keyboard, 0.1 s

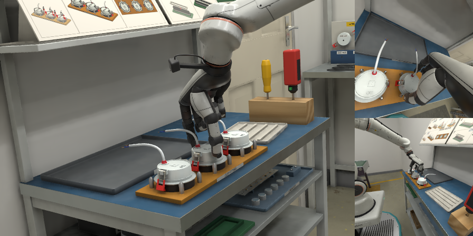R 36 310 1074, 9 99 -7, -41 10 91, 55, tips 21 16 177, 20 122 178, 9 63 93, -15 60 81, -32 59 74. Base. Camera 372, -2 22 98, 100 9 0

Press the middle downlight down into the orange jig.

> d5 r8 w9 k1 q1 j1 x10 thumb 0 7 -4 index 1 -9 0 middle 0 0 4 ring 0 0 3 little 0 -1 3
